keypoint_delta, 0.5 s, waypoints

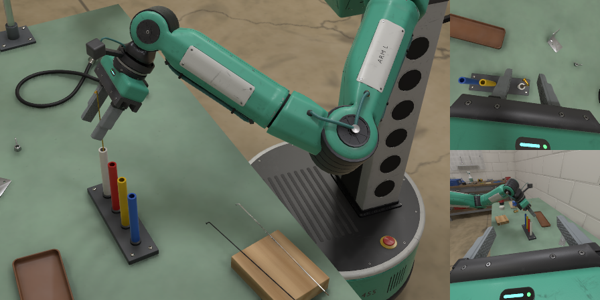R -262 681 1446, 22 7 -97, -96 -15 -23, 110. L -213 858 1015, -54 80 -26, -44 0 90, 46. Camera 1857, 2 67 74, 100 -2 0

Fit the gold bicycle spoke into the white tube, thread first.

R500500500500500500500500500 L535434517471500559528500443
